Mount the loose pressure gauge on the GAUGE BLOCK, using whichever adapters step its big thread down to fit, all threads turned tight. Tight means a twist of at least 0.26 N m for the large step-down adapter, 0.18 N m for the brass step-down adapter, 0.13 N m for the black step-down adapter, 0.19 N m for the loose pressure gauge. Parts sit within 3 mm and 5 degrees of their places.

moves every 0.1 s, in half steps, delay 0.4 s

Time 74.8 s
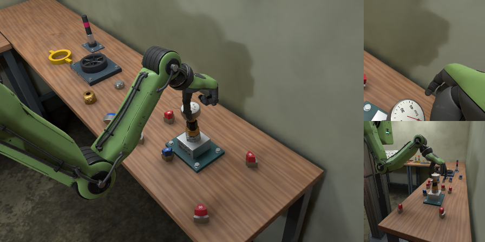C541 R497647423502600498581500559051t510501623i515590625m506544574r490541566e436635361

R552500532499502498500t500508501
R558500509497504495500t497507501
R553500481495504494500t495505500
R543500461492504493500
R529500437491506491500t493499500
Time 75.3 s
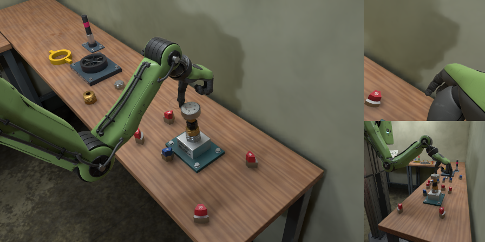C541 R496648437497600502579501562052t520500624i515590625m506544574r490541566e435633371

R508502427491506491500t494495500
R470502443496502496500t495494499
R440498474503498501500t499495499
R431500505505496506500t502497500
R443500528508494507500
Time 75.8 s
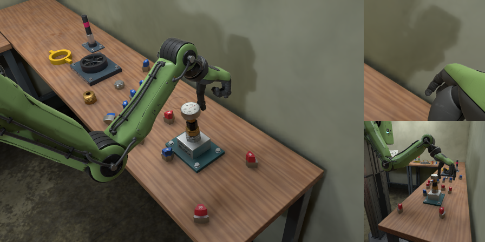C541 R508647428503600497582500557043t515509625i515590625m506544574r490541566e442630368

R463500547509494509500t506500500
R480502559509494509500t507503500
R485502552506496508500t506505501
R484500535504496504500t503506501
R487500515504498503500t500503500
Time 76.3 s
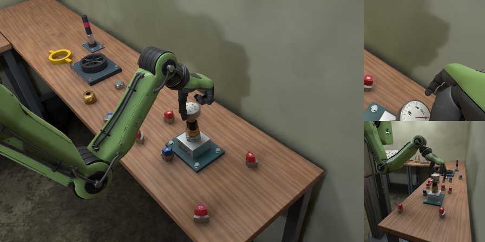C541 R494648425501600500580500560053t511499624i515590625m506544574r490541566e434636362

Rt498500500
R498498501
Rt498499500
hold
hold
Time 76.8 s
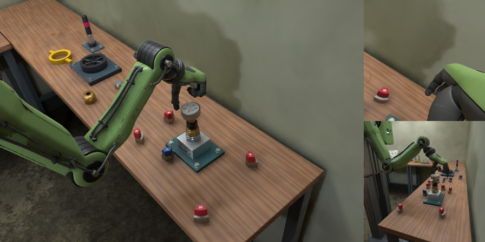C541 R490648434495600504578501562048t517504624i515590625m506544574r490541566e430635369

R525500510499500498500
R551500517496502497500
R563500516496502496500
R563500505496504496500
R555500480495504494500t495502500
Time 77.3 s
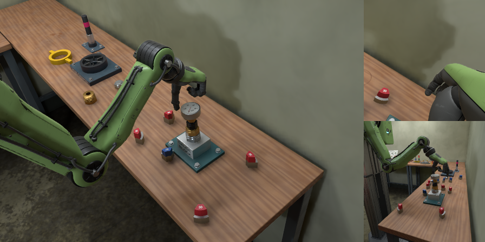C541 R491648435496600504578501562049t515503624i515590625m506544574r490541566e432634370

R543500456492506493500t493501500
R527502433491506491500t493498499
R506502426491506491500t494495499
R467502443496502496500t496494499
R438498475501498502500t501498500
